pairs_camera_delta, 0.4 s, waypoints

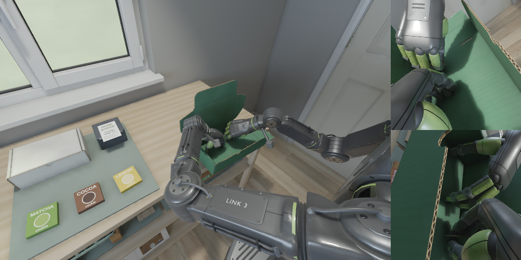R 183 34 882, -9 30 95, -99 8 -12, 0, tips 15 42 121, 19 58 125, 5 56 123, -12 54 120, -27 59 109. L 87 91 830, 1 74 67, -77 43 -47, 85, tips 17 6 124, 21 -95 125, 5 -93 124, -13 -95 121, -27 -94 107. Base. Camera 1425, 2 -73 -68

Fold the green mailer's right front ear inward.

R: position x=+57 y=-32 z=-48 rotation rx=-6.9 ry=-3.2 rz=-4.9 grip=+22 thumb thumb_x=+0 thumb_y=-19 thumb_z=+2 index index_x=+0 index_y=+14 index_z=+0 middle middle_x=+0 middle_y=+16 middle_z=+1 ring ring_x=-1 ring_y=+20 ring_z=+1 little little_x=+0 little_y=+16 little_z=+1 | L: position x=-4 y=+14 z=+7 rotation rx=-0.7 ry=-0.1 rz=+0.0 grip=-15 thumb thumb_x=-3 thumb_y=-8 thumb_z=+1 index index_x=+0 index_y=+0 index_z=+0 middle middle_x=-2 middle_y=-4 middle_z=+3 ring ring_x=+0 ring_y=+0 ring_z=+0 little little_x=+0 little_y=-1 little_z=+0 | base forward=+0 left=+0 turn_left=+0.0
